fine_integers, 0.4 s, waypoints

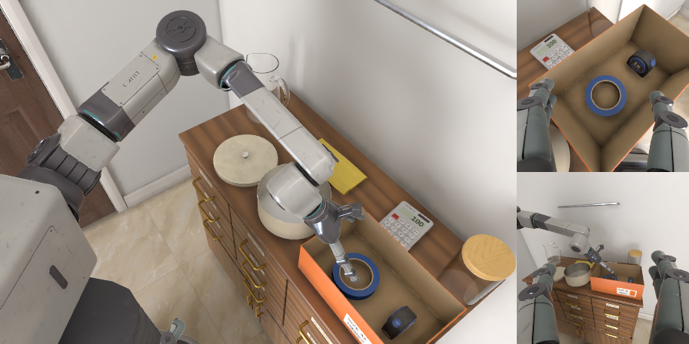R 423 -31 402, 48 87 -7, 88 -48 1, 126, tips 0 -75 146, 12 74 147, -12 74 147. L 621 311 151, 63 1 -78, 1 -100 0, 126, tips 0 75 146, 12 -74 147, -12 -74 146. Camera 503 -118 924, -13 60 -79, 98 19 -2
42298,-3074,40243,-16328,-9755,-15291,12610,0,-7488,14559,1151,7362,14675,-1152,7362,14675,62116,31101,15116,-29524,-182,-10484,12610,0,7507,14556,1152,-7435,14691,-1151,-7417,14642

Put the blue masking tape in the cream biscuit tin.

42244,-3037,40264,-16313,-9766,-15303,12610,0,-7487,14560,1152,7360,14675,-1151,7360,14675,63305,30029,14983,-29635,229,-10482,12610,0,7456,14557,1151,-7375,14691,-1152,-7347,14712
